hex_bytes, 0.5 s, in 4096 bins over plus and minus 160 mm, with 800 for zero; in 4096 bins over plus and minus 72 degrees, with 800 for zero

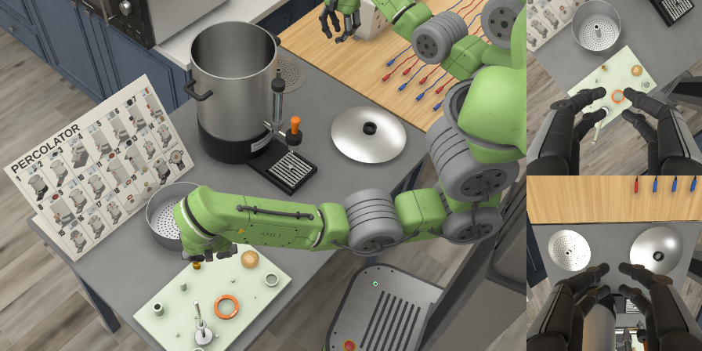R 217 986 1216, 0 100 0, 75 0 -67, 12, tips 19 -14 146, 18 14 147, -18 14 147, -18 -14 146. L -102 986 539, -4 96 29, 99 0 15, 24, tips 18 20 147, 18 -20 146, -18 -19 147, -18 20 147. Base. Camera 1256, 1 81 59, 100 -1 0

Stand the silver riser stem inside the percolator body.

7F68027FD800800800E8080080080080080080080080080080080080032565B7B2802801812CF0800800800800800800800800800800800800800800800
